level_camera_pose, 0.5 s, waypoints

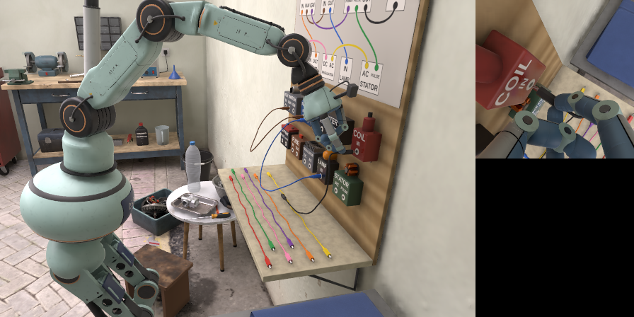R 250 271 756, 47 85 -24, -87 40 -28, 14, tips 0 28 100, 7 4 144, -8 5 144. Base. Camera 547, 0 37 93, 100 -1 0
R562568439547585476413540472014t500500500i500500500m500500500 B500500500

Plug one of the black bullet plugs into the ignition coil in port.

R565567440547585476413540472001i493499496m506500497
